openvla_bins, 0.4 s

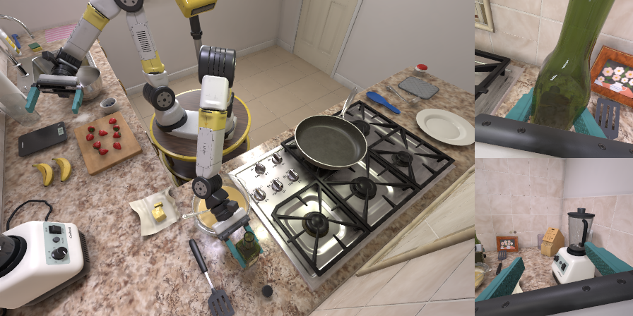R -609 -164 699, 22 83 -51, -94 4 -34, 110. L 42 307 661, 52 85 -3, -81 48 -34, 58. Camera 1732, -2 -60 -80

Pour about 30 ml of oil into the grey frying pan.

128 128 128 128 128 128 255 128 125 123 128 128 128 111
